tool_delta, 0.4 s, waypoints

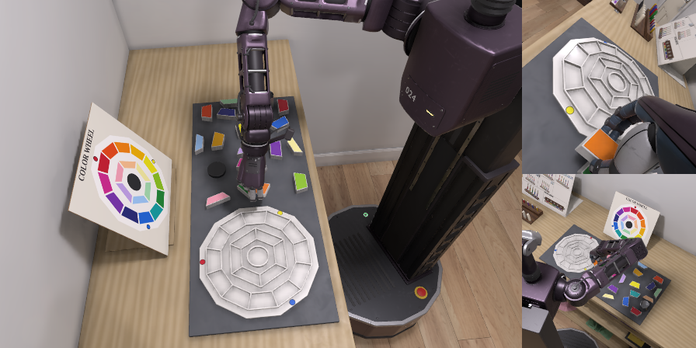R -18 821 554, 3 98 17, -16 18 -97, 27, tips 13 19 104, 20 59 105, 5 59 105, -8 34 49, -18 33 45. Base. Camera 893, -1 81 59, 100 2 0

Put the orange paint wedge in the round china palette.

R471549490499491449485t502513497i499494499m500494498r500501499l500502498 B500500500
